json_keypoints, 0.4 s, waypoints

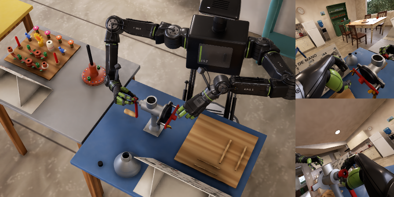R 366 -354 972, 30 95 -4, 83 -24 50, 21, tips 15 28 124, 24 62 125, 6 65 125, -10 43 56, -22 42 51. L 457 -92 1074, -12 -38 -92, -82 55 -12, 34, tips 15 -22 124, 24 -71 125, 6 -71 125, -10 -40 66, -21 -39 60. Base. Camera 1445 28 2475, -58 -17 -80, -23 97 -3
{"right": {"points": [330.8, -468.4, 977.1, 349.6, -349.1, 961.9, 383.4, -358.7, 982.5], "thumb": [15.1, 27.7, 124.2], "index": [23.8, 62.3, 125.3], "middle": [5.6, 64.7, 124.7], "ring": [-10.1, 42.8, 56.1], "little": [-21.9, 42.0, 51.1]}, "left": {"points": [471.5, -46.1, 1184.1, 435.1, -77.3, 1070.8, 479.3, -106.8, 1077.4], "thumb": [14.8, -22.5, 124.0], "index": [23.6, -71.1, 125.0], "middle": [6.4, -71.0, 125.1], "ring": [-9.8, -40.2, 65.7], "little": [-21.4, -39.5, 59.6]}, "base": [0.0, 0.0, 0.000]}

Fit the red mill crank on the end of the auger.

{"right": {"points": [331.9, -464.0, 977.1, 356.8, -346.4, 966.1, 378.2, -352.5, 979.0], "thumb": [18.8, 56.6, 113.3], "index": [21.4, 47.9, 120.2], "middle": [5.2, 52.9, 119.7], "ring": [-10.6, 42.2, 55.8], "little": [-21.2, 41.1, 51.8]}, "left": {"points": [471.4, -45.9, 1184.1, 434.9, -77.0, 1070.9, 479.2, -106.7, 1077.5], "thumb": [14.9, -22.9, 123.8], "middle": [6.4, -70.9, 125.1], "little": [-21.0, -39.5, 59.3]}}
